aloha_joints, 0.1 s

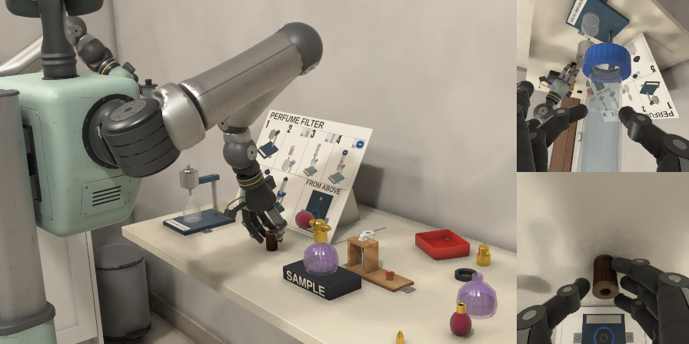R joints 113 11 -126 114 -56 -12 97, 518 -45 42, 35 0 -94, -2 100 -1, 32, tips 0 -23 145, 23 19 146, 0 27 147, -23 19 146. L joints 64 86 -35 101 -84 39 -39, 484 387 306, 31 -68 -67, 91 42 0, 33, tips 0 26 144, 23 -80 145, 0 -24 146, -23 -78 145. Torso joints 727. Base. Camera -535 -1236 625, 63 73 -26, 75 -66 -5
[1.123, 1.500, -0.604, 1.757, -1.462, 0.679, -0.673, 0.26, 0.000, 0.026, 0.144, 0.023, -0.080, 0.145, 0.000, -0.024, 0.146, -0.023, -0.078, 0.145, 1.970, 0.192, -2.195, 1.984, -0.978, -0.202, 1.697, 0.26, 0.000, -0.023, 0.145, 0.023, 0.019, 0.146, 0.000, 0.027, 0.147, -0.023, 0.019, 0.146, 0.727, 0.000, 0.000, 0.000]

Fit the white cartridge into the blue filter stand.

[1.122, 1.501, -0.603, 1.759, -1.461, 0.680, -0.672, 0.14, 0.000, 0.005, 0.137, 0.023, -0.079, 0.145, 0.000, 0.006, 0.133, -0.023, -0.078, 0.145, 2.022, 0.228, -2.165, 2.006, -1.004, -0.153, 1.686, 0.39, 0.000, -0.033, 0.145, 0.023, 0.030, 0.146, 0.000, 0.034, 0.147, -0.023, 0.030, 0.146, 0.727, 0.000, 0.000, 0.000]
